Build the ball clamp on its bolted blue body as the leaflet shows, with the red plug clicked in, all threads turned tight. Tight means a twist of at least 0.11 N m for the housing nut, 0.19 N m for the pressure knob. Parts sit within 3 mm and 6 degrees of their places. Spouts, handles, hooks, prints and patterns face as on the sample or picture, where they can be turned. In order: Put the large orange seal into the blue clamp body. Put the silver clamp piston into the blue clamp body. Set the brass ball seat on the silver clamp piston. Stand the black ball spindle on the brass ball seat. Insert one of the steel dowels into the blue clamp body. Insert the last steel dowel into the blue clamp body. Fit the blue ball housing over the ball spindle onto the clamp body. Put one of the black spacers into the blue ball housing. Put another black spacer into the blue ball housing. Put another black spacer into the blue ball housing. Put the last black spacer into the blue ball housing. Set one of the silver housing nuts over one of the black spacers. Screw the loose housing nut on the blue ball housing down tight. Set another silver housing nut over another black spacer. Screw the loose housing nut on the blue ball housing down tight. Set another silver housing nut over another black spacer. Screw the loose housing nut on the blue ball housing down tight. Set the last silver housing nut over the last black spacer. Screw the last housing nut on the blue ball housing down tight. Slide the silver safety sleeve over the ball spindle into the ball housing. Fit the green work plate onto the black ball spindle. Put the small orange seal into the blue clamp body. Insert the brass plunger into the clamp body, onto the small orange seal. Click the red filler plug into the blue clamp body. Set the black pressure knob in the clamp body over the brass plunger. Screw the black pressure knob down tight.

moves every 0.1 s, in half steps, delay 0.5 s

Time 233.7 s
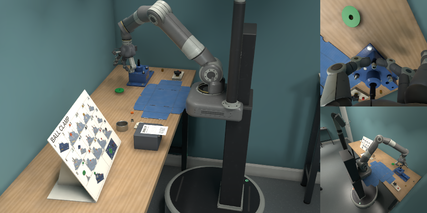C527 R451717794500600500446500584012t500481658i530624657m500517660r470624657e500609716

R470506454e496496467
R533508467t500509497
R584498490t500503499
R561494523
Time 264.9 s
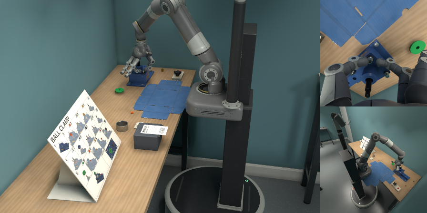C527 R472716788500600500416500446018t500475660i530624657m500516660r470622660e515598716

R471502452e501494473
R489498415i500500499m500498500e525474453
R521500440t500501499
R533502480t500507496i500501499
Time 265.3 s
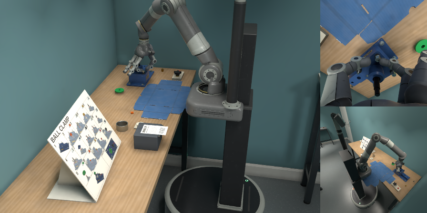C527 R474716797500600500416500446020t500481658i530624657m500524662r470622660e515599719

R526502547t500505497
R510500584t500502499
R480502558
R467506515m500492498
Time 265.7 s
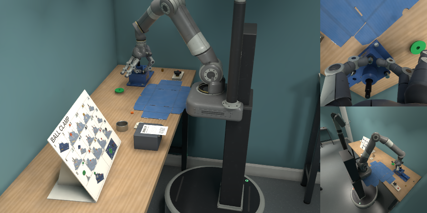C527 R472717788500600500416500446018t500475661i530624658m500517660r470622660e514598716

R471502452m500495498
R489498415m500499499e523478450
R521498440e530476464
R533504480e523486492
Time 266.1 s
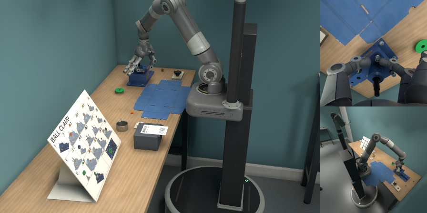C527 R474716797500600500416500446019t500481657i530625656m500524662r470622660e515598719

R527502549t500505498e496506524
R511500585t500502499e471526547
R480500558
R466504518m500491498
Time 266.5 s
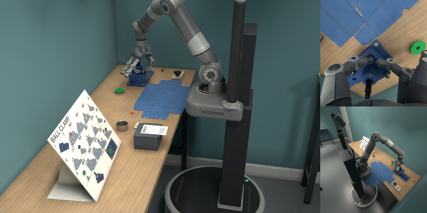C527 R472717788500600500416500446018t500475660i530625657m500516660r470622660e515598716

R469502452
R489498415t500499501m500498500
R521498440t500501500
R535504480t500507497m500501500
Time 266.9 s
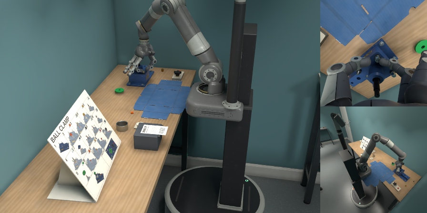C527 R474717797500600500416500446020t500481658i530625657m500524662r470622660e515599719

R527502545t500506497
R510500584t500502499e467528542
R480502558
R465504516m500491498
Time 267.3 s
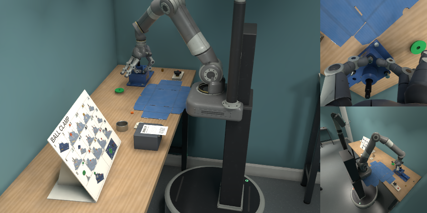C527 R472717789500600500416500446019t500474661i530625657m500516660r470622660e515598716

R472500453m500494499
R489498415m500498500
R521500440
R533504480t500507497m500501500
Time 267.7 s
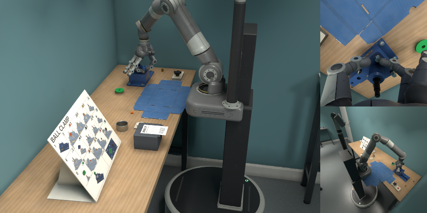C527 R474717797500600500416500446020t500481658i530625657m500524662r470622660e515599719

R527502545
R510500584e469526543
R480502558e461530531
R465506516m500491498
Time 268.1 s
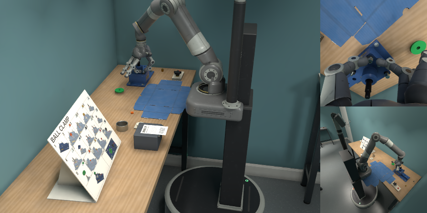C527 R472717789500600500416500446019t500474661i530625657m500516660r470622660e514599716

R471502452
R489496415
R520498438t500501500
R532502474t500507497m500501500
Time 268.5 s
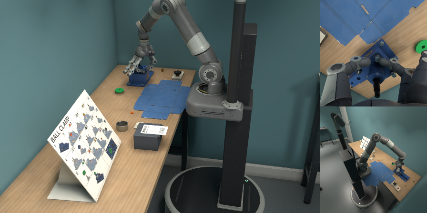C527 R474717797500600500416500446020t500481658i530625657m500524662r470622660e515599719

R527502501t500506498
Rt500502499
R503500501
hold
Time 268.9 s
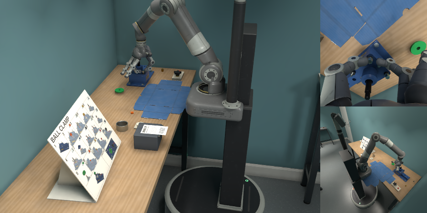C527 R472717788500600500416500446019t500474661i530625657m500516660r470622660e514599716

hold
hold
R501500546
R497500585e461530544
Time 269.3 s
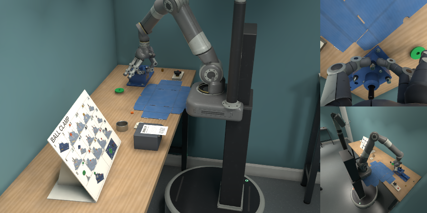C527 R476717787500600500416500446013t500481658i530625657m500517660r470622660e518596715

R478502561e461530531
R464504517m500490497e472520506
R470500450e501494473
R491498414m500498499e527474452
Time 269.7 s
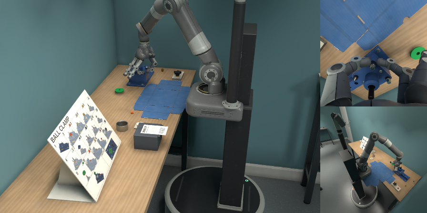C527 R476718788500600500416500446013t500481658i530625657m500517660r470622660e518596715

R521500442e533474467
R534504482t500507498
R526502547
R510500584t500502499
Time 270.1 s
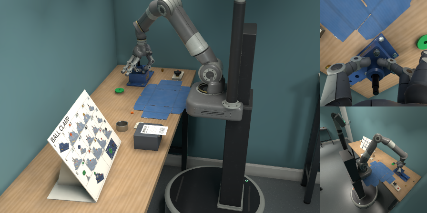C527 R470718796500600500416500446013t500481658i530625657m500518660r470622660e511602721

R480502558m500499500
R466504518m500491498
R471500452m500494498
R489496415t500499500m500498499e523476450
